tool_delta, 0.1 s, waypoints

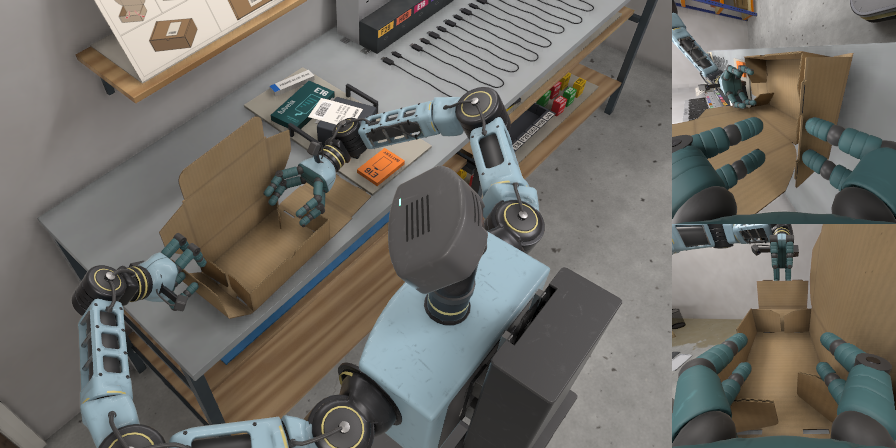R -141 1028 880, -64 18 -75, -76 0 65, 76, tips 19 -46 131, 19 46 131, -19 45 131, -19 -46 131. L -299 982 688, 51 60 62, -38 80 -46, 37, tips 18 27 111, 19 -26 110, -19 -26 111, -19 27 111. Base. Camera 1122, -3 78 63, 100 3 0

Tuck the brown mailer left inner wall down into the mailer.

R494500501500501501499t500501500i500500500m500500500r500500500 L500580475503501501501t501499499i500500500m500499500r500501500 B500501500
